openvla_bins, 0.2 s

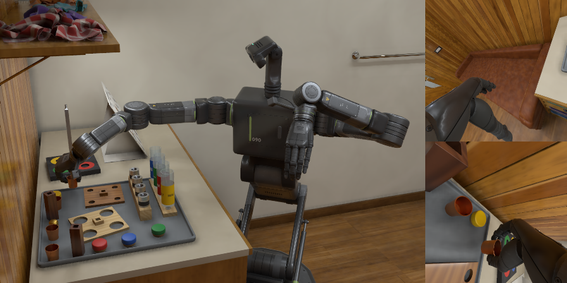R -529 142 1687, 4 61 79, -100 -5 9, 30, tips 15 23 124, 24 68 125, 7 68 126, -10 41 57, -22 41 52. L 237 75 1346, -1 92 38, 30 -36 88, 96, tips 15 12 123, 21 -106 124, 4 -106 125, -13 -107 122, -28 -104 102. Base. Camera 1665, 1 -93 -38

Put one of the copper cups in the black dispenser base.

114 105 151 128 137 132 41 128 128 128 128 128 128 128 128 128 128 128 128 128 128 128 128 128 128 128 128 128 255 128 128 128 128 128 128 128 128 128 128 128 128 128 128 128 128 128 128
